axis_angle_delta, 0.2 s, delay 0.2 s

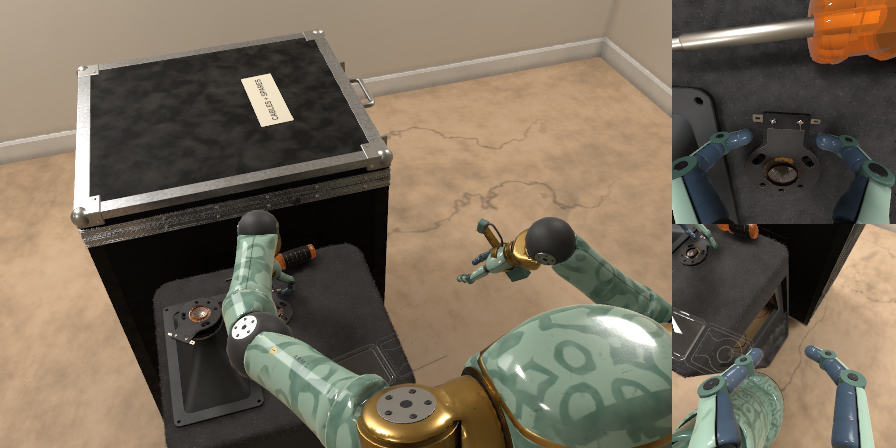R 398 -71 853, 52 36 -77, 57 -82 0, 33, tips 0 -23 97, 0 22 97. L 528 246 739, 0 1 -100, 0 -100 -1, 45, tips 0 28 85, 0 -27 85. Camera -203 299 1617, 70 -17 -70, -27 -96 -3

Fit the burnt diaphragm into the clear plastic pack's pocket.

right position: 0.0 0.0 0.0; gripper: 3.3; thumb: 0.0 0.0 0.0; index: 0.0 0.0 0.0
left position: 0.1 0.0 -0.2; rotation: 0.36 -0.91 -0.21 0.1; gripper: 3.5; thumb: 0.0 -0.7 0.0; index: 0.0 0.5 0.0
